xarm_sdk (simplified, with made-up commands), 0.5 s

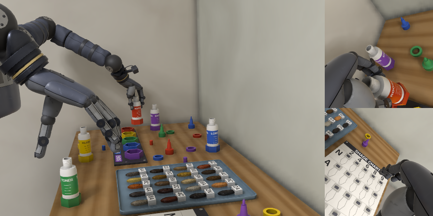R 406 -315 238, 0 0 -100, 96 30 0, 96, tips 15 -12 123, 21 106 124, 4 106 125, -13 107 122, -28 104 102. L 388 630 139, 0 0 -100, -58 -82 0, 34, tips 16 -21 125, 24 -70 125, 7 -70 125, -10 -43 56, -22 -42 51. Base. Camera 574 -849 395, -5 98 -18, 100 4 -5
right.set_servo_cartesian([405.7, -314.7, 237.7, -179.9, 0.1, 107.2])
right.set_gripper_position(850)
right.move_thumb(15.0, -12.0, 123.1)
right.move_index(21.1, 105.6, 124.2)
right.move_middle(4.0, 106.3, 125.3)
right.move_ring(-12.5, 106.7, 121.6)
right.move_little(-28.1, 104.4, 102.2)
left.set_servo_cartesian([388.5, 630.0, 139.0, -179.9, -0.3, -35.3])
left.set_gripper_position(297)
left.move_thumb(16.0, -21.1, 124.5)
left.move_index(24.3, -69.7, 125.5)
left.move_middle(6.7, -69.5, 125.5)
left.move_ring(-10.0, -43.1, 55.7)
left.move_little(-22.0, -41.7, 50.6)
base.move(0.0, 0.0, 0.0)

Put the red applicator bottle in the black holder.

right.set_servo_cartesian([405.8, -314.7, 237.5, -179.9, 0.1, 107.2])
left.set_servo_cartesian([337.0, 668.5, 122.1, -179.8, 0.1, -26.1])
left.set_gripper_position(167)
left.move_thumb(18.2, -45.8, 117.6)
left.move_index(22.7, -57.3, 122.5)
left.move_middle(6.1, -57.1, 121.4)
left.move_ring(-10.3, -42.5, 55.9)
left.move_little(-21.5, -41.7, 50.9)
